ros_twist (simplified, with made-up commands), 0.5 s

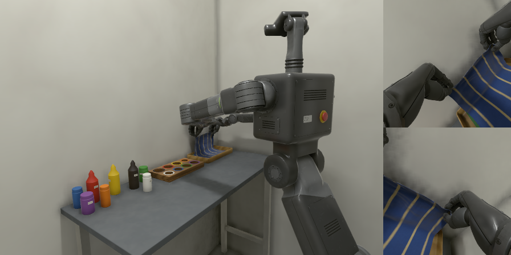R 761 -184 137, 45 13 -88, 85 24 47, 0, tips 14 45 121, 20 56 125, 3 54 124, -13 51 122, -28 54 109. L 690 1 163, 47 -2 -88, -88 5 -47, 0, tips 13 -40 124, 23 -50 126, 4 -49 125, -12 -50 121, -27 -49 109. Base. Camera -572 827 448, 84 -53 -16, -54 -84 -3

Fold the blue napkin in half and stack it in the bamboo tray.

right_twist: {linear: {x: 0.002, y: -0.001, z: -0.038}, angular: {x: 0.00, y: 0.00, z: 0.00}}
right_gripper: {position: 0.000}
right_thumb: {thumb_x: 0.000, thumb_y: 0.000, thumb_z: 0.000}
right_index: {index_x: 0.000, index_y: 0.000, index_z: 0.000}
right_middle: {middle_x: 0.000, middle_y: 0.000, middle_z: 0.000}
right_ring: {ring_x: 0.000, ring_y: 0.000, ring_z: 0.000}
right_little: {little_x: 0.000, little_y: 0.000, little_z: 0.000}
left_twist: {linear: {x: -0.002, y: -0.003, z: -0.039}, angular: {x: 0.00, y: 0.00, z: 0.00}}
left_gripper: {position: 0.000}
left_thumb: {thumb_x: 0.000, thumb_y: 0.000, thumb_z: 0.000}
left_index: {index_x: 0.000, index_y: 0.000, index_z: 0.000}
left_middle: {middle_x: 0.000, middle_y: 0.000, middle_z: 0.000}
left_ring: {ring_x: 0.000, ring_y: 0.000, ring_z: 0.000}
left_little: {little_x: 0.000, little_y: 0.000, little_z: 0.000}
cmd_vel: {linear: {x: 0.000, y: 0.000}, angular: {z: 0.000}}
